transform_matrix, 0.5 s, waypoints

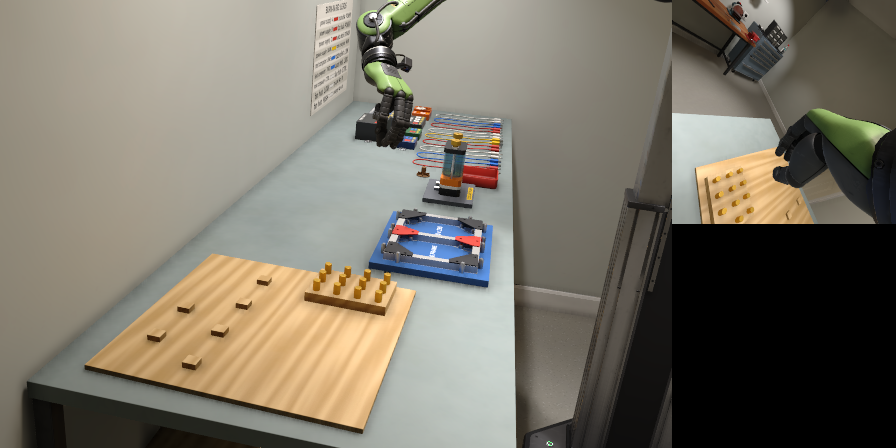R 402 -610 290, 32 -5 -94, 72 67 21, 15, tips 15 31 124, 24 61 126, 7 62 125, -10 40 66. Base. Camera 1591 -343 592, -90 -26 -36, -31 95 7
matrix: -0.618 0.716 0.323 0.402 0.744 0.666 -0.052 -0.610 -0.253 0.208 -0.945 0.290; gripper: 0.015; thumb: 0.015 0.031 0.124; index: 0.024 0.061 0.126; middle: 0.007 0.062 0.125; ring: -0.010 0.040 0.066
base: 0.000 0.000 0.000

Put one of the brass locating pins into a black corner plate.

matrix: -0.097 0.931 0.352 0.416 0.974 0.161 -0.157 -0.599 -0.203 0.328 -0.923 0.204; thumb: 0.015 0.032 0.125; middle: 0.007 0.061 0.125; ring: -0.010 0.040 0.065
